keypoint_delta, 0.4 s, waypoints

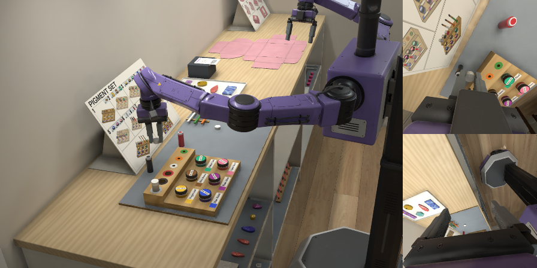R 389 649 1947, -21 92 -33, 84 0 -54, 94. L -202 762 1337, 1 100 1, 100 -1 0, 22. Base. Camera 885, -3 49 87, 100 6 0

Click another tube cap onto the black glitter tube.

R500500500 L471512471494501497503500497 B500500499
